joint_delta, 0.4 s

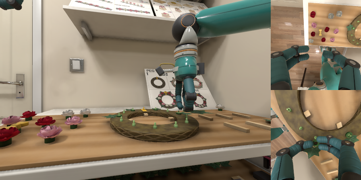R joints 119 78 -81 119 105 -86 90, 445 -201 922, -1 0 -100, 92 -40 -1, 9, tips 0 -15 129, 12 10 129, -12 14 131. L joints 163 77 -106 81 -55 110 -53, 480 284 1178, 0 0 -100, 0 -100 0, 32, tips 0 25 130, 12 -24 131, -12 -24 131. Torso joints 383. Base. Head -9 0. Camera 184 -15 980, 99 -16 0, -16 -99 0

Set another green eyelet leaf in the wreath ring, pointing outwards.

R477494492508474522511491t500502499i500500500m500495498 L500500500500500500500501t500500500i500500500m500500500 B500500500
